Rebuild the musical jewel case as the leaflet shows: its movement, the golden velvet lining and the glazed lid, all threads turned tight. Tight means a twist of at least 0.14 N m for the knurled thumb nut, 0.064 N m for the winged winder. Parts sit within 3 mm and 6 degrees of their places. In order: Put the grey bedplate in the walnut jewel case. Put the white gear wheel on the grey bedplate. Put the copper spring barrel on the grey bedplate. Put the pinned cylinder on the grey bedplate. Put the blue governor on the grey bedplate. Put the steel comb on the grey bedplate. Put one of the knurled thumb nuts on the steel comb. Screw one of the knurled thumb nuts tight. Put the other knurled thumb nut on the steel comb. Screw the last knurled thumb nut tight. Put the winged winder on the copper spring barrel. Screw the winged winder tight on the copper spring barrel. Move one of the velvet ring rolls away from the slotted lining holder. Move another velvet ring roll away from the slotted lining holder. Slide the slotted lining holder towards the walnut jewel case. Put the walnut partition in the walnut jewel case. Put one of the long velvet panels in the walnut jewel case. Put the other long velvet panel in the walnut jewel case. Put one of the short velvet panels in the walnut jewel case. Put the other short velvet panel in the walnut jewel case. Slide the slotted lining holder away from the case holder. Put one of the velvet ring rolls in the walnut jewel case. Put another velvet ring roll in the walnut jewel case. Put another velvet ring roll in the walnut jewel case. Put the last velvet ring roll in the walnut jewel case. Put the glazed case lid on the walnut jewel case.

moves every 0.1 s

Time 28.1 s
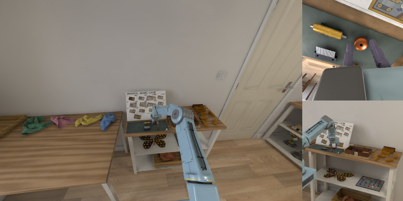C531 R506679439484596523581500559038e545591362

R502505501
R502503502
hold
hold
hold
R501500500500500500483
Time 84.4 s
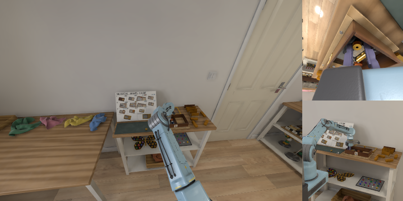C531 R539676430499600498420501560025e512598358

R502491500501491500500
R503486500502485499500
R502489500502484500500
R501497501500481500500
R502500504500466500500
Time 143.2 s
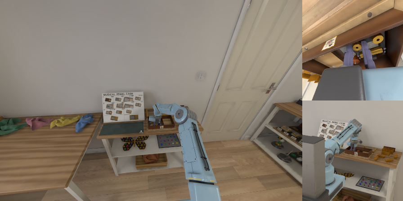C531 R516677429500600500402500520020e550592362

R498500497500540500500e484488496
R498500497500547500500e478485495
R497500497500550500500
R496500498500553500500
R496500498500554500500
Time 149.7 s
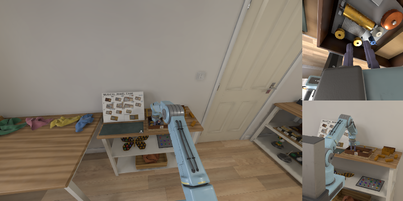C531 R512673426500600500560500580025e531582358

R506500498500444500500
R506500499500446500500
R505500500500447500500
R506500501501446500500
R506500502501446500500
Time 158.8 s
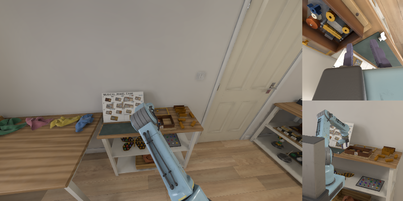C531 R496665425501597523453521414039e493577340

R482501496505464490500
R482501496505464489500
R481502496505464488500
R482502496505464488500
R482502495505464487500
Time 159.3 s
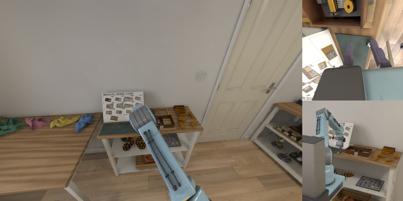C531 R486666422502594534529532410039e493573337

R483502495505465486500
R482502495504465485500
R482503495504465484500
R482503495505466484500
R483503494505468484500
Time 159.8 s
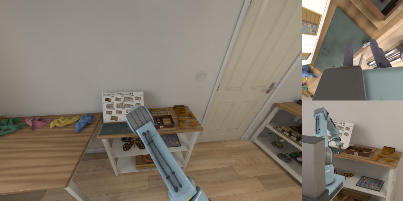C531 R476667420502590544585521452039e490572333

R490501496503480490500
hold
hold
hold
R493501498502487492500
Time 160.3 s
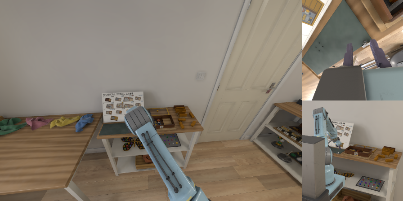C531 R474667419503589546592516464039e489571332

R487503496504472484500
R483504493504467481500
R484503494504467480500
R484503494505468479500
R484504494505468479500
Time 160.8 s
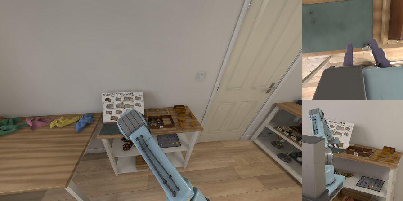C531 R466669416503583555595480524039e483573328

R484503494504469478500
R485503495504470478500
R485503495504470477500
R486504495504470476500
R486503495504470476500
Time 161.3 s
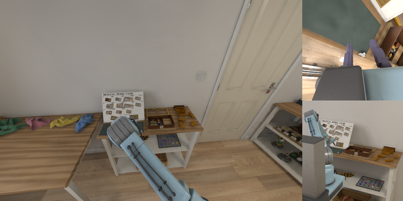C531 R458670413504578562556447563039e475577322

R485503495504471476500
R486503496504472475500
R486502496505473474500
R486502496504473473500
R485502496504473473500
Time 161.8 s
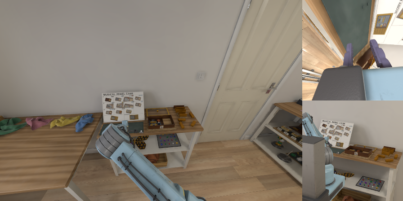C531 R450672410504570571480431570039e466582315

R486502497504474472500
R485502496504475472500
R486501497504475472500
R486501497504476471500
R485501497504476470500
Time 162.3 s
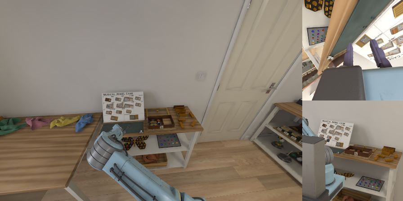C531 R443673409505563578425451544039e460589308

R485501497503478470500
R486500497503479471500
R487500498503481474500
R489501498503486480500
R494501499502491486500
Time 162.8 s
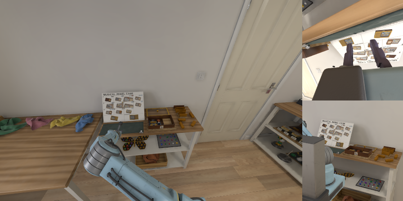C531 R435673407505555583400496509039e457593306

R497500499
R499500500500499498500
R499500500
hold
hold
B500499500
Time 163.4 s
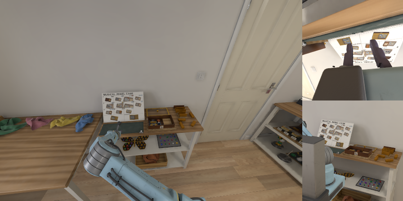C531 R435673407506555584400500506039e457593306

B500493500
B500481500
B499466500
B499454500
B500446500
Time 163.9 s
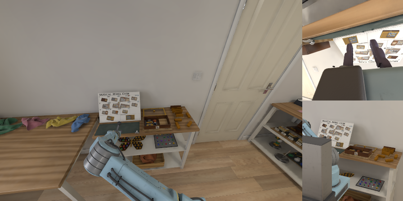C531 R435673407506555584400500507039e457593306

B500441500
B500441500
B500443500
B500451499
B500461500
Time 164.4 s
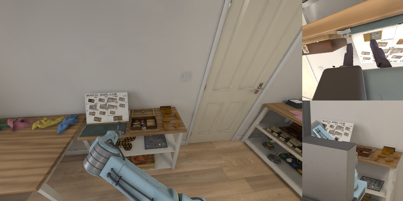C531 R434673407505555584400500506039e456594306

B500473500
B500487500
hold
hold
hold
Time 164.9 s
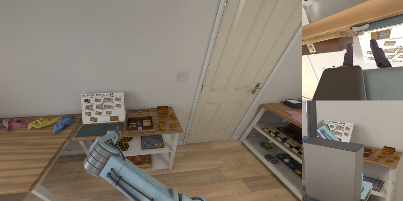C531 R435673407505555584400500506039e457593306

hold
hold
hold
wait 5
R499502501499498500500
R498503502
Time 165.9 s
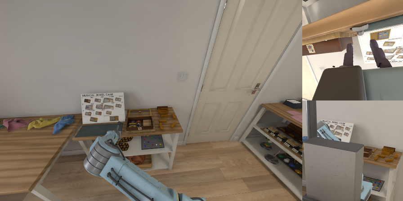C531 R434674407504555583400500505039e457593306

R499503503499498500500
R499503502
R500504501500499500500
R499505500
R500505500
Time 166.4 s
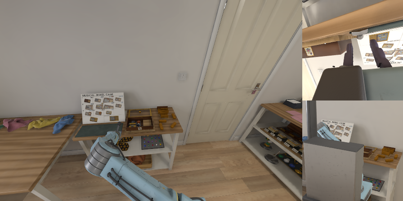C531 R434676408503556583400500503039e457595306

R500505500
R500505500
R500505500
R500505500
R500506500
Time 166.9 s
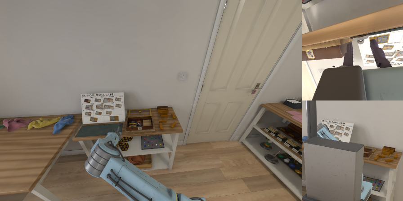C531 R434678408503556583400500503039e456598306

R500506500
R500505500
R499505500
R500504500
R500500500
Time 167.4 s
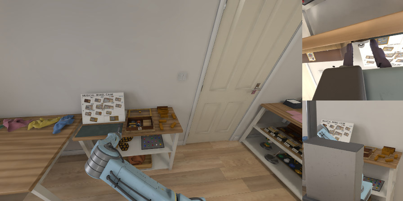C531 R434680408502555583400500503039e455600306

hold
hold
hold
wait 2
R498500500
R497501500500499501483
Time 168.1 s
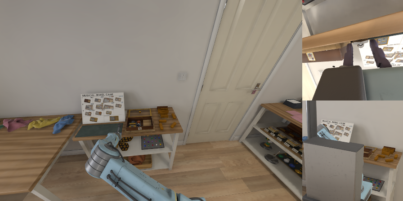C531 R433680408502556583400500503039e455600307

hold
hold
hold
hold
hold
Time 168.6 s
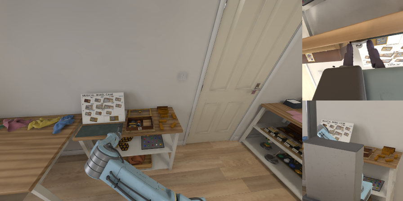C531 R433680408501556583400499502031e455600306

hold
hold
R500492501500502501500
R500484501500504504500
R499483500500509511500
R499491500500514517500
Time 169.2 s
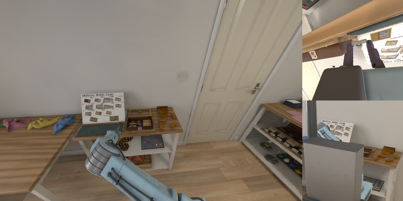C531 R433675408503556583401488512031e457596307

R497496501501519523500
R497499501502523527500
R496501500502524529500
R496501501503524529500
R496501501503524529500
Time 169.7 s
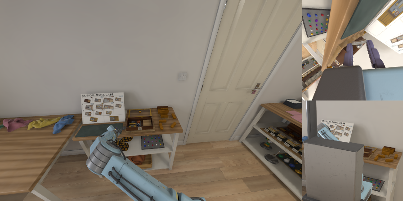C531 R431675409510556582434442548031e457597308

R496501500504524528500
R496501501504524528500
R496500501505524528500
R497500502506525528500
R495500502506525528500
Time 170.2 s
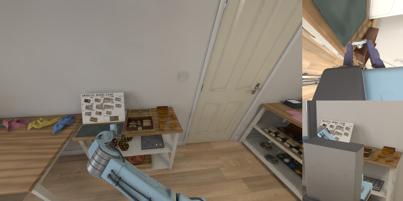C531 R429675409517556581498418557031e455602308

R495500503507524528500
R497499503507524528500
R496500502508524528500
R496499503509524528500
R496500502509524527500
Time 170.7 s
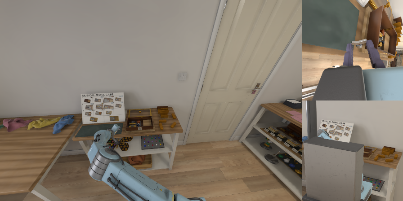C531 R427675411523556580557426535031e454609308

R496498503509524527500
R497498503510524528500
R497498503511524528500
R497498503511524528500
R497499504511523527500
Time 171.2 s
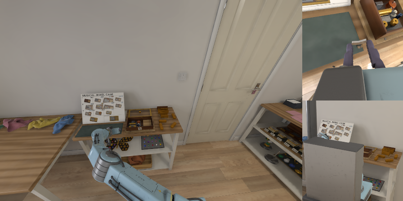C531 R425674412531555578594470484031e454617310

R498500503511521524500
R498502502509517519500
R499505501507512513500
R500509501504507507500
R500506501502503503500
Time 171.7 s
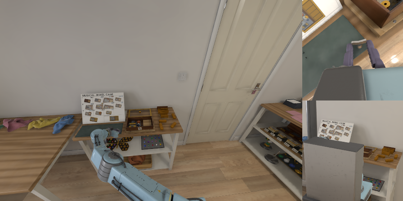C531 R424677413535553577591499459031e456625313

hold
R500500500
hold
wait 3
R499500499500499501500
R499501499
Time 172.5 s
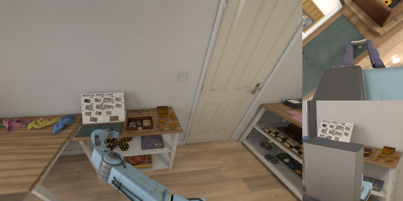C531 R424677413534554577591500459031e456625313

R500503500
R501505501
R500504500
R500503500
R500504500
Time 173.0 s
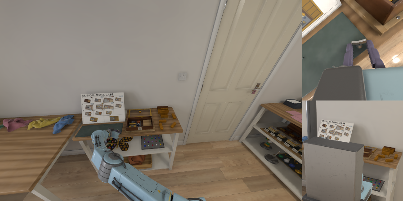C531 R424679413534554577592500460031e456626313

R500504500
R500504500
R500503500
R500502500
hold
R500500500
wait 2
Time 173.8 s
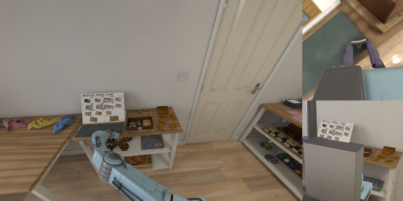C531 R424680413534554577592500460031e456627313

hold
hold
hold
R500500500500500500510
R500500500500500500506
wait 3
